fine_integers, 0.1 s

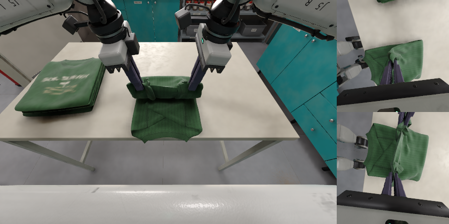R 456 -82 937, 11 14 -98, 99 3 12, 7. L 457 99 937, 11 -14 -98, 99 3 11, 7. Base. Head 0 55. Camera 142 0 1224, 57 0 -82, 0 -100 0
45588,-8194,93698,-21584,-22445,-2842,739,45663,9857,93658,20748,21146,-292,712,0,0,0,-11,9582

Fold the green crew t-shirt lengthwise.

44467,-8193,91995,-21645,-22535,-3042,703,44742,9859,92056,20674,21045,-111,704,17,0,0,-9,9574
